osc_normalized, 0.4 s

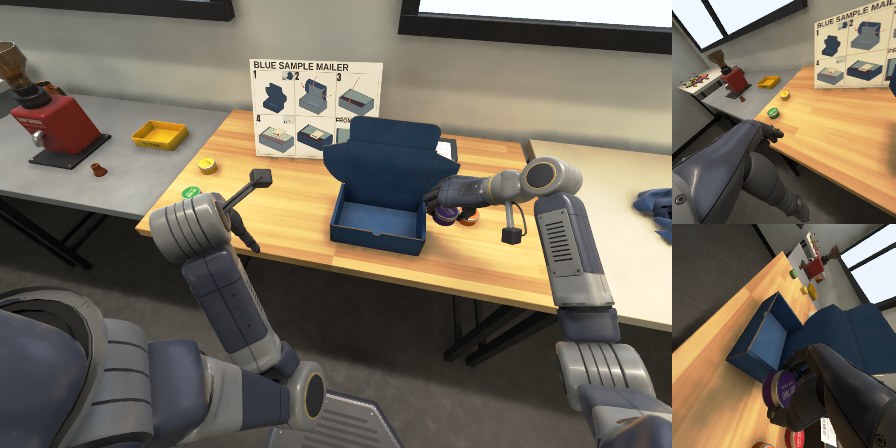R 589 -152 915, 33 -3 -94, 14 99 2, 49, tips 15 14 124, 21 78 125, 4 78 126, -12 71 122, -27 73 109. L 394 277 988, 26 -11 -96, -60 -80 -6, 96, tips 15 12 123, 21 -106 124, 4 -106 125, -13 -107 122, -28 -104 102. Base. Camera 107 15 1430, 60 13 -79, 21 -98 0

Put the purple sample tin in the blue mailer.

[0.092, 0.527, -0.009, 0.006, 0.016, 0.156, 0.30, 0.000, 0.000, 0.000, 0.000, 0.000, 0.000, 0.000, 0.000, 0.000, 0.000, 0.000, 0.000, 0.000, 0.000, 0.000, 0.000, 0.000, 0.000, 0.000, 0.000, 0.000, -1.00, 0.000, 0.000, 0.000, 0.000, 0.000, 0.000, 0.000, 0.000, 0.000, 0.000, 0.000, 0.000, 0.000, 0.000, 0.000, 0.000, 0.000, 0.000]
